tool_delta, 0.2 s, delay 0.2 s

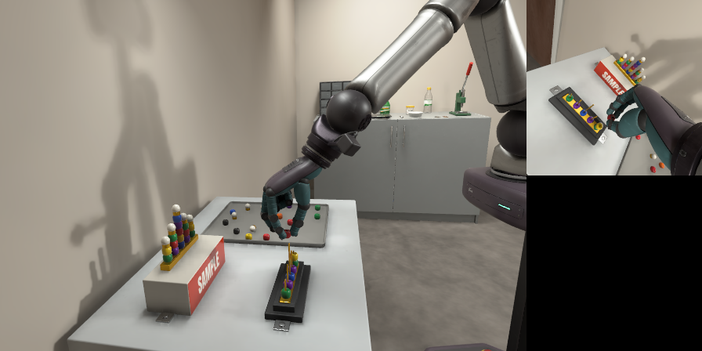R 32 266 597, 0 100 0, -100 0 -5, 6, tips 14 36 125, 24 57 126, 6 58 125, -10 42 56, -22 42 51. Base. Camera 365, -1 26 97, 100 5 0

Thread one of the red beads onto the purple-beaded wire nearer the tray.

R524494510500500500494t501513496i499493497m500493497r500500500l500500500 B500500500
